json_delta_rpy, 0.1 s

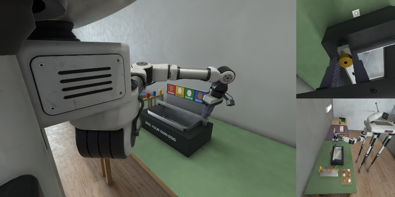R 791 46 951, 3 26 -97, -99 11 0, 26. Base. Camera 138 -251 1275, 61 72 -33, 76 -65 -1

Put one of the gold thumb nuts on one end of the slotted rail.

{"arm": {"position": {"x": -0.1, "y": -0.2, "z": 1.0}, "grip": 0.15}}
